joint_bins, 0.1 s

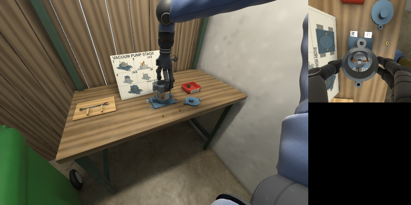R joints 135 35 -124 111 -72 31 -31, 708 -210 138, 0 1 -100, -98 -17 0, 90, tips 0 -57 177, 15 55 178, -15 55 178. Torso joints 497. Base. Head -13 39. Camera 140 -24 473, 76 -17 -63, -22 -98 0

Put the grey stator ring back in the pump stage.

127 128 128 128 128 128 128 125 128 128 128 128 128 128 128 128 128 128 128 128 128 128 128
